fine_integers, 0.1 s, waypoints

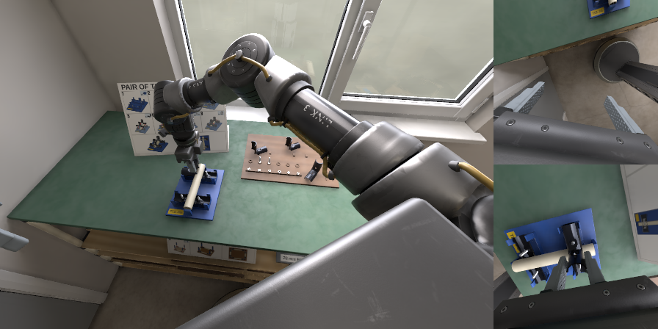R 612 -52 98, 0 0 -100, 85 -53 0, 32. L 420 291 334, 0 0 -100, -87 -50 0, 110. Base. Camera 119 -32 655, 57 -27 -77, -43 -90 0
61212,-5180,9837,27518,15151,-47,3171,42040,29055,33353,27194,-15713,65,11000,0,0,0

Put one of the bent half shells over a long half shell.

61179,-5216,9856,27407,15238,-141,4771,42105,28992,33277,27193,-15817,60,11000,3,1,-1
